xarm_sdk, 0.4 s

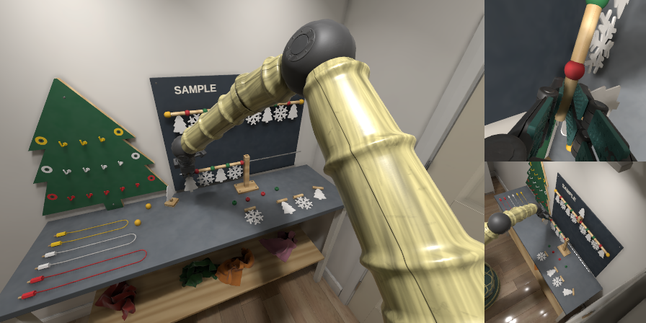R 879 162 183, 58 15 -80, -78 -19 -60, 15. Base. Head -6 30. Camera 140 -10 654, 86 -9 -50, -10 -99 0
arm.set_servo_cartesian([878.6, 162.1, 182.6, -143.3, 0.2, -76.0])
arm.set_gripper_position(114)
base.move(0.0, 0.0, 0.0)
head.move(-6.0, 30.2)

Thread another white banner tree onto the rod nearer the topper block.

arm.set_servo_cartesian([879.5, 159.9, 182.9, -143.3, 0.1, -76.1])
arm.set_gripper_position(214)
base.move(-0.1, 0.0, 0.0)
head.move(-6.1, 30.2)
